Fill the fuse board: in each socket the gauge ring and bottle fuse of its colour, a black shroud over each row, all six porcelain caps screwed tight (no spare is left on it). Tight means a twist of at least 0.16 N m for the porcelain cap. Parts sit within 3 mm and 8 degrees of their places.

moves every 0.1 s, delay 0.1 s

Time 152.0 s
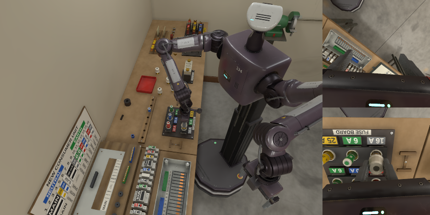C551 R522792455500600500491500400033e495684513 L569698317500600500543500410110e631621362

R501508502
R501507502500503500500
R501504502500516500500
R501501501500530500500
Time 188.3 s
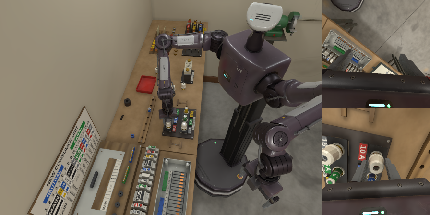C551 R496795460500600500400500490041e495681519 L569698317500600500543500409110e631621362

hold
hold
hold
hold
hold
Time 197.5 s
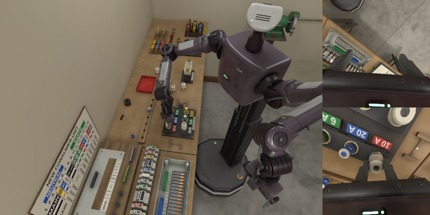C551 R496796460500600500530500405033e502705530 L569699317500600500543500410110e631621363

hold
hold
R502500500499496500500
R502500500499479500500e497494497
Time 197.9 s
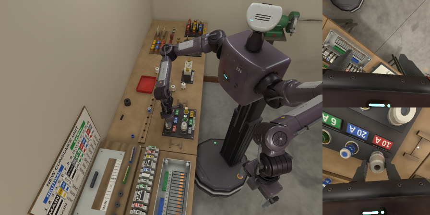C551 R496796460500600500530500405041e502705530 L569698317500600500543500409110e631621363

R501500501500460500500
R500499501500450501500
R501499501500447500500
R501499501500445500500e495489495
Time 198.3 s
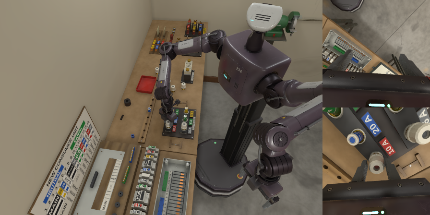C551 R496796460500600500585500447041e500701529 L569698317500600500543500410110e631621363

R501500501500445500500
R500499501500445500500
R501499501500445500500
R501499501500445501500e496489495
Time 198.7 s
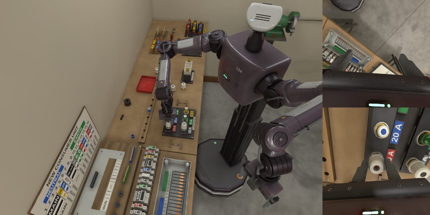C551 R496796460500600500598500518041e499698528 L569698317500600500543500410110e631621363

R501499501500445500500
R500500501500445500500
R500500502500445500500
R501499501499445500500e496487494
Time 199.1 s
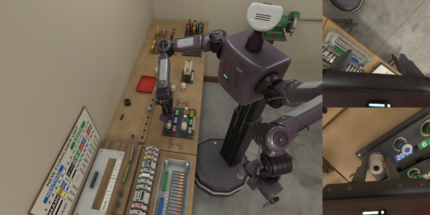C551 R496796460500600500553500585041e498693526 L569699317500600500543500410110e631621362

R501499501499445500500
R501499502500445500500
R500499502500445501500
R501500501500445500500e497488491
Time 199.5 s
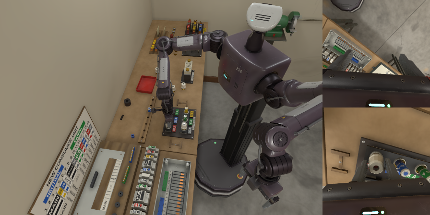C551 R496796460500600500472500596041e496688523 L569698317500600500543500410110e631621363

R501500501500445500500
R500499501500445500500
R500499502500446500500
R501499501500448500500e499494496
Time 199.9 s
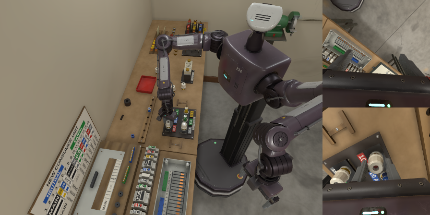C551 R496796460500600500410500544041e495683520 L569698317500600500543500410110e631621363

R501500501499454500500
R501500502499472500500
R500499502500490500500
hold
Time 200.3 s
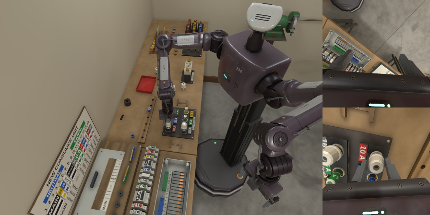C551 R496796460500600500400500490041e495680519 L569698317500600500543500410110e631621363

R500500501500500500460
R501500501
hold
hold
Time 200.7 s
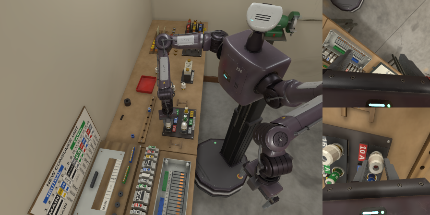C551 R496796460500600500401500490034e495680518 L569698317500600500543500410110e631621362

R500499501500504500500
R500499501500521500500
R500499501500540500500
R500499501500550500500
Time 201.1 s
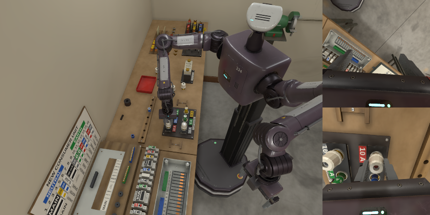C551 R496796460500600500402500521033e495683520 L569698317500600500543500410110e631621362

R500499501500553500500
R500499501500555500500
R500499501500556500500e502510504
R500499502500555500500
